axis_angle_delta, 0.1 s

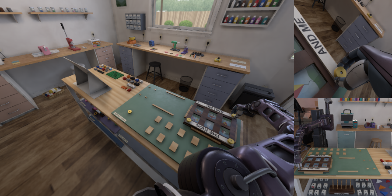R 72 -762 56, 0 0 -100, 51 -86 0, 19, tips 12 23 104, 20 54 105, 5 56 105, -9 33 52, -17 33 47. Base. Camera 114 -57 565, 59 -48 -65, -63 -77 0

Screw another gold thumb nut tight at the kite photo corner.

position: 0.0 0.0 0.1; rotation: -0.01 0.01 -1.00 18.9; gripper: 0.4; thumb: 0.4 2.8 -1.2; index: -0.2 -1.4 -0.5; middle: -0.1 -1.5 -0.6; ring: 0.0 0.0 -0.2; little: 0.0 0.0 -0.2
base: 0.0 0.0 0.0
